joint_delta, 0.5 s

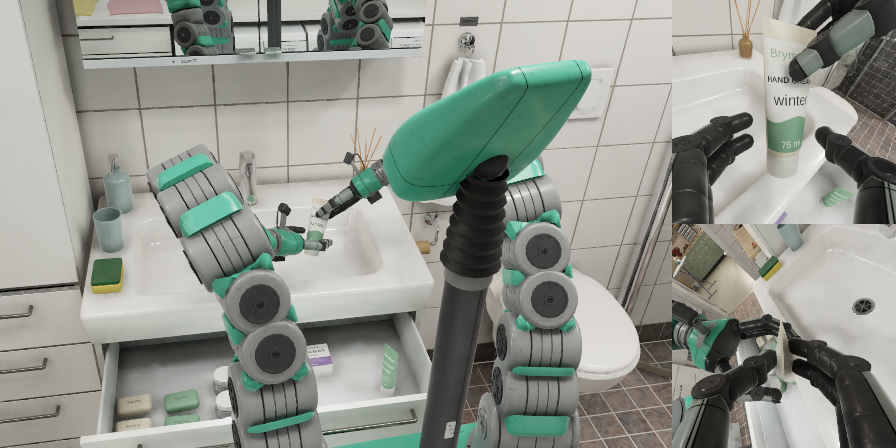R joints 13 12 -8 21 70 27 11, 654 10 1026, 2 82 -57, 77 -37 -52, 9, tips 0 -13 145, 12 11 146, -12 14 146. L joints 6 7 10 34 99 14 -62, 627 40 974, 56 -72 -41, -73 -66 15, 60, tips 0 39 146, 12 -38 147, -12 -38 147. Camera -642 318 1879, 81 -21 -55, -23 -97 3

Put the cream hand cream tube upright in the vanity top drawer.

R500500500500500500500491t500519491i500484493m500483493 L526495495503473504521501t500500500i500500500m500500500
